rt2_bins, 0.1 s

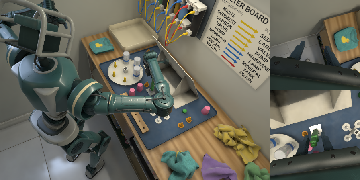R 487 -310 989, 22 -13 -97, -48 -88 1, 36. L 398 391 1091, 35 24 -91, 57 -82 0, 59. Base. Camera -227 -614 1877, 51 31 -80, 58 -81 6

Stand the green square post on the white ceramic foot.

0 128 128 128 128 128 128 235 128 128 128 128 128 128 118 128 128 128
